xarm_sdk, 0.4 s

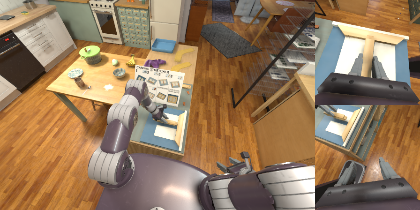R 235 -300 214, 50 28 -82, 50 -86 1, 66. L 486 62 86, -1 -64 -77, -100 2 0, 29. Base. Camera 14 16 928, 57 14 -81, 23 -97 0
right.set_servo_cartesian([235.1, -300.1, 213.9, 179.3, -34.9, 30.6])
right.set_gripper_position(601)
left.set_servo_cartesian([486.3, 62.4, 86.0, -179.8, -40.0, -91.4])
left.set_gripper_position(261)
base.move(0.0, 0.0, 0.0)

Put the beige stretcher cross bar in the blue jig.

right.set_servo_cartesian([234.8, -300.2, 213.9, 179.2, -34.9, 30.7])
left.set_servo_cartesian([484.6, 60.1, 78.8, -179.5, -39.8, -91.6])
left.set_gripper_position(0)
base.move(0.0, 0.3, 0.0)
